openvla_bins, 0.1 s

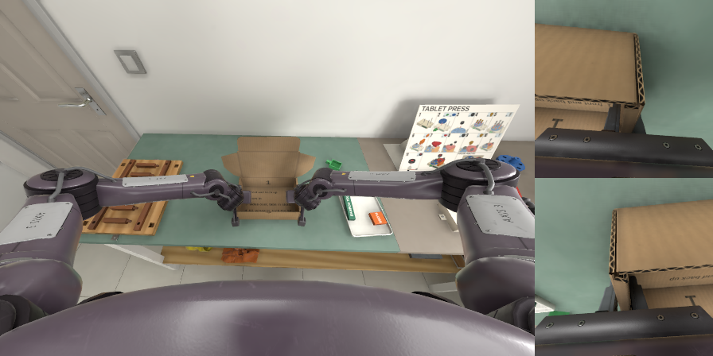R 126 78 763, 0 9 100, -100 0 0, 16. L -116 79 766, 0 8 100, -100 -1 0, 9. Base. Head 0 54. Camera 694, 0 -58 -81

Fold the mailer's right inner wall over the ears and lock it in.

128 129 130 128 128 128 55 128 128 128 128 128 128 0 128 128 128 128 128
